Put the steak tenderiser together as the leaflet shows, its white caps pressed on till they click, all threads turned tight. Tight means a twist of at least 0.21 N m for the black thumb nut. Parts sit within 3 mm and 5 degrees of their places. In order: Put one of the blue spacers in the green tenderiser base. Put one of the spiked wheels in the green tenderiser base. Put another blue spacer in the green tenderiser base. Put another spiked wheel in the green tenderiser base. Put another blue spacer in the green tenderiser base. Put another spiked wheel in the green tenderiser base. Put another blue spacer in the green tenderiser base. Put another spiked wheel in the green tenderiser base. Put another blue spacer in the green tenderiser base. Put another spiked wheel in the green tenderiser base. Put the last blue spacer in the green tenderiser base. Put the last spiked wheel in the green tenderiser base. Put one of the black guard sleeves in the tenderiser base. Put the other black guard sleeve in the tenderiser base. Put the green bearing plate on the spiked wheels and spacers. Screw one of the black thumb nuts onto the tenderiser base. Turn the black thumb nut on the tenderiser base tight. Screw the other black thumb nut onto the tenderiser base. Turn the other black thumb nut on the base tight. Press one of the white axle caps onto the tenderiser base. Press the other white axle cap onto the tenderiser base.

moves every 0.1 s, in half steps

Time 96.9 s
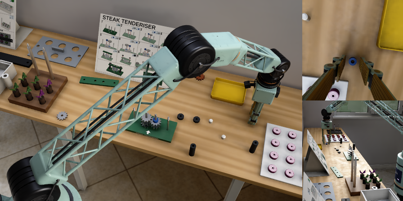C551 R624810478500600500532500595044e532668431

hold
hold
hold
hold
hold
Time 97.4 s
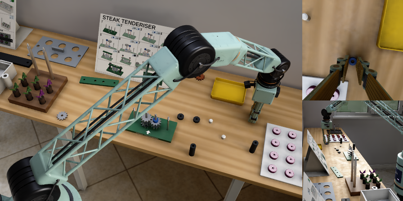C551 R624810478500600500532500595023e532668431

hold
hold
R500472500
R497442500
R483410499
R464408496
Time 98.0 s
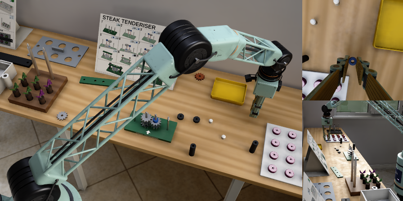C551 R622798478501600501532499595023e528662429

R433420493
R409442493
R391470492
R387480491
R386488490
